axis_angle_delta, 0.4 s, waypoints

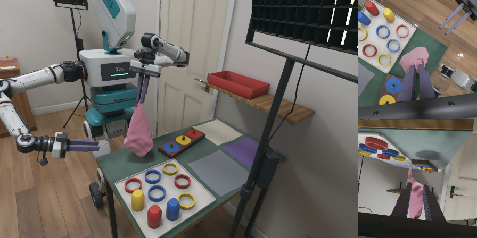R 447 -247 143, 22 94 -26, -97 23 0, 26. L 474 -36 341, 9 -24 -97, -75 -65 9, 9. Base. Camera 1251 -425 723, -69 55 -48, 59 80 8

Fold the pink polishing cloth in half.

right position: 0.3 1.0 0.1; rotation: 0.30 0.09 -0.95 1.8
left position: 0.4 0.0 0.1; rotation: -0.08 0.22 0.97 16.2; gripper: 0.5
base: 0.0 0.0 0.0
